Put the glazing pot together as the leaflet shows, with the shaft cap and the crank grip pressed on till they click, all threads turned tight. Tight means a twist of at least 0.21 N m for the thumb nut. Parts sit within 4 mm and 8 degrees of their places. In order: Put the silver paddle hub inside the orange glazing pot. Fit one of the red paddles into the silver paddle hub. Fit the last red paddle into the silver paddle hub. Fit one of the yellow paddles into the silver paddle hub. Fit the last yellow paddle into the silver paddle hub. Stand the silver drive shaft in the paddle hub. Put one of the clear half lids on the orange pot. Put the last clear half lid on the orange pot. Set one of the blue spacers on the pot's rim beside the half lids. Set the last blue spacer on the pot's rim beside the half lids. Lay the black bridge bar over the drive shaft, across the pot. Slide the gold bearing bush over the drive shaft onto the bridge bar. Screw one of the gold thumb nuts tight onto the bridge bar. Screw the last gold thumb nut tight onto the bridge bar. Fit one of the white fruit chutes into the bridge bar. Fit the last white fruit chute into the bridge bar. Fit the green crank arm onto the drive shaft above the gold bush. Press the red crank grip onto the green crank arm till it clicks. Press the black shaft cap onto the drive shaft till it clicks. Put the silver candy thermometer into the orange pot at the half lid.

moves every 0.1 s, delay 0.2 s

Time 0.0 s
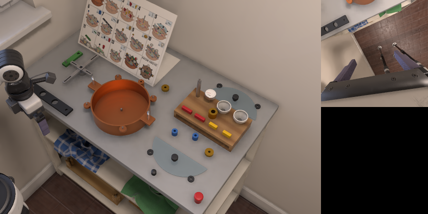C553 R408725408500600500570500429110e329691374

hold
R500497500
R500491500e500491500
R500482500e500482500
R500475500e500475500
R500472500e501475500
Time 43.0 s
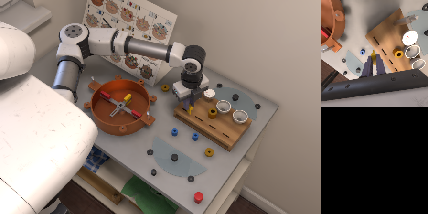C553 R518755448500600500594499535011e432695461

R442497514500529500500
R441498509500529501500
R441498506500529501500
R441499503500529501500
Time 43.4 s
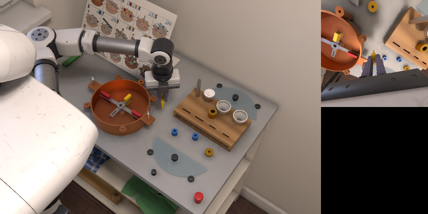C553 R497754452501600500600499500011e407696457

R441500501500528501500
R443503499500528501500
R447508499500526500500
R456516499500521500500
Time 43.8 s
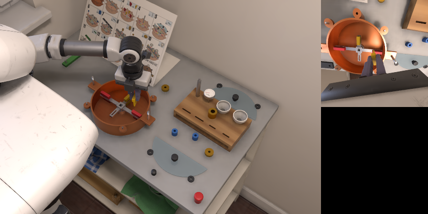C553 R474754453500600501592500462011e384696445

R467521499500516501500
R481522499500510501500
R492518500
R498510500
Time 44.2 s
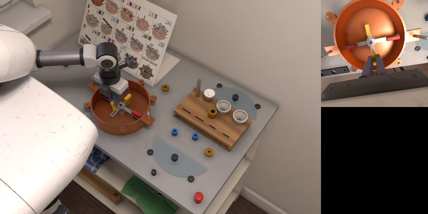C553 R459762452500600500580500440011e371700435

hold
R500500500
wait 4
R500501500
R500503500
R501506500
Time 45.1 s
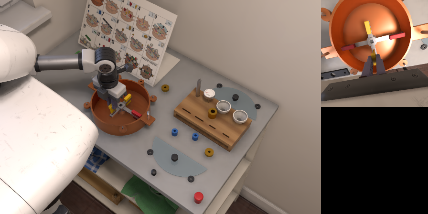C553 R459764452500600500580500440011e371702434

R501508500
R500513500
R500517500
R500518500
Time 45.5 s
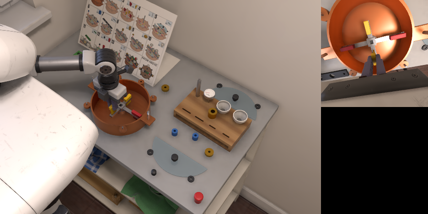C553 R459768452500600500580500440011e371703435

R500514500
R500508500
hold
hold
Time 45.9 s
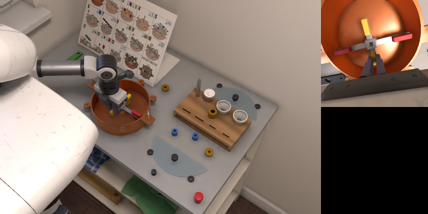C553 R459773452500600500580500440011e371706435

R500501500500500500513
hold
hold
R500500500
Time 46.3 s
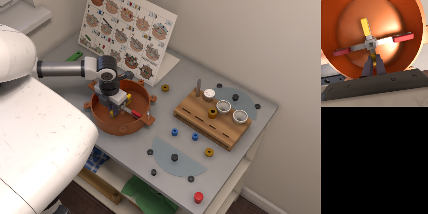C553 R459773452500600500580500440024e371706435

hold
hold
R500491500
R502481501500499500500
R512470503500493500500
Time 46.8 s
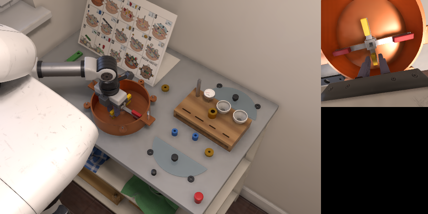C553 R459771452500600500580500440024e371705435

R525466506500486500505
R539469509500479500500
R547475511499474500500
R551480512499471500500e549492532
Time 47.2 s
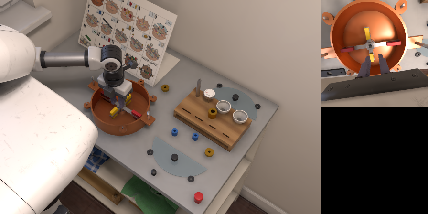C553 R470759455500600500591500459024e379699442

R552482513500470500500e552494529
R553483513500470500500e553491525
R553483513500470500500e552489521
R552484513501471500500
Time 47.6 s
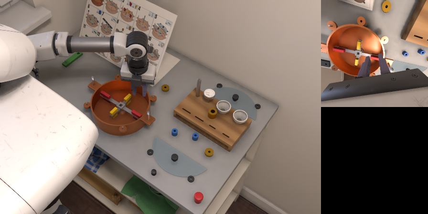C553 R489752460499600500600501494024e399696454

R552483512501471499500
R552484512501470499500
R552483513500470499500
R552484513500470500500
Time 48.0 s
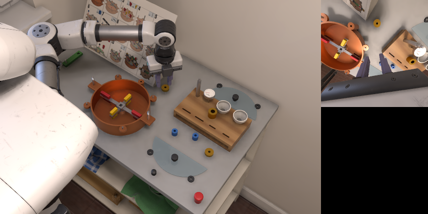C553 R510745465500600500594500535029e420691460

R552487512500471500500
R547494511501474499500
R539501510501478499500
R524508507501486500500
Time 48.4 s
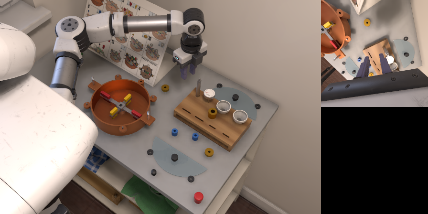C553 R532740470500600500570500572029e442687460

R512511504500493500500
R503509502
hold
hold
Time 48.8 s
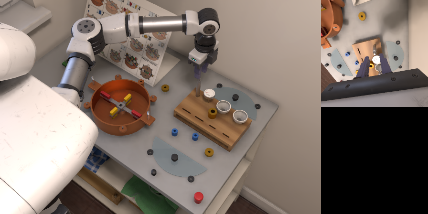C553 R537744472500600500562501578029e449689459

hold
hold
R500508500
R500516500500499500500
R499524500
